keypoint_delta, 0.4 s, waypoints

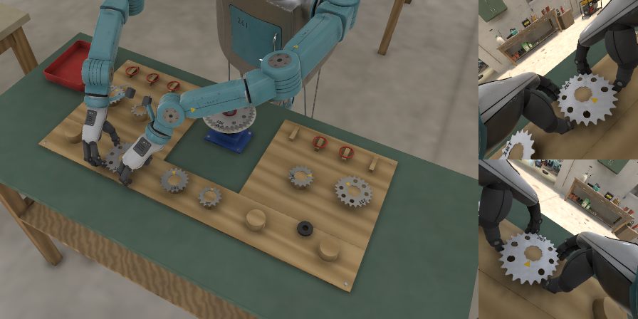R -346 935 747, 21 97 -9, -44 1 -90, 56, tips 15 11 124, 24 82 125, 6 82 125. L -260 935 692, -17 97 16, 63 -2 78, 56, tips 15 -11 124, 24 -82 125, 6 -82 125. Base. Camera 960, 1 79 62, 100 -2 0

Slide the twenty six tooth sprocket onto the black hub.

R502484500502500504498500496t500500500i500501500m500501501 L498484502503500503497500497t500500500i500500500m500500500 B500501500
